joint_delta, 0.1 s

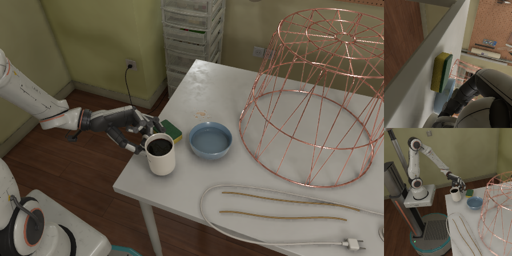R joints -34 13 140 -105 84 54, 455 -38 70, -7 -89 -45, 100 -8 0, 23, tips 35 59 175, 31 84 179, 6 122 178, -14 54 150, -27 48 89. Torso joints 500. Camera 65 -437 756, 58 35 -74, 52 -86 0

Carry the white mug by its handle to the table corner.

R497510501497505506485t500509497i499490497m500500500r501496495l500500500
